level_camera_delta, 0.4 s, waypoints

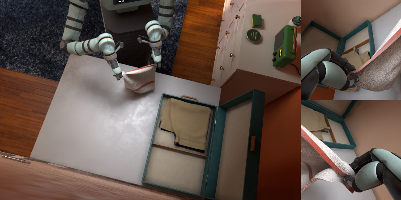R -92 1213 538, 4 100 -8, 38 -9 -92, 0, tips 13 37 101, 18 49 105, 3 46 104. L 110 1213 611, 3 100 -8, -30 8 95, 0, tips 13 -38 103, 18 -47 105, 3 -44 104. Base. Camera 1495, 6 95 31, 100 -7 0

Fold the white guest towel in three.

R499474501t504522488i499480490m501492496 L500474501500500500500t504475486i498521489m501506497 B500500500
